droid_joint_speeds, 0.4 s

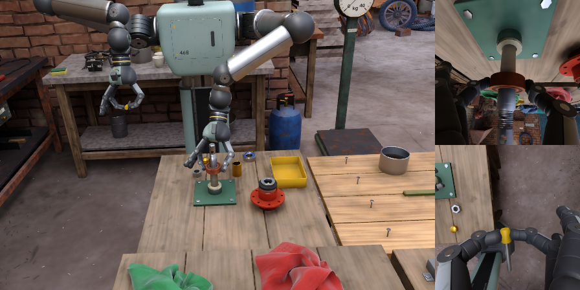R joints 137 55 -120 139 -74 8 -99, 436 -245 1040, 28 0 -96, -1 -100 -1, 8, tips 0 -16 128, 23 78 145, 0 9 131, -23 78 145. L joints 102 22 -120 113 -50 -36 71, 587 47 887, 60 -14 -79, 23 97 0, 45, tips 0 32 145, 23 -85 142, 0 -31 146, -23 -86 142. Torso joints 710. Base. Camera 1661 84 1544, -88 -2 -47, 1 100 -5

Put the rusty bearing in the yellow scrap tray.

[0.00, 0.00, 0.00, 0.00, 0.00, 0.00, 0.00, 1.00, 0.000, 0.000, 0.000, 0.000, 0.000, 0.000, 0.000, 0.000, 0.000, 0.000, 0.000, 0.000, 0.08, -0.07, 0.16, -0.29, -0.27, 0.74, -0.07, 0.76, 0.000, 0.000, 0.000, 0.000, 0.000, 0.000, 0.000, 0.000, 0.000, 0.000, 0.000, 0.000, 0.000, 0.000, 0.000, 0.000]
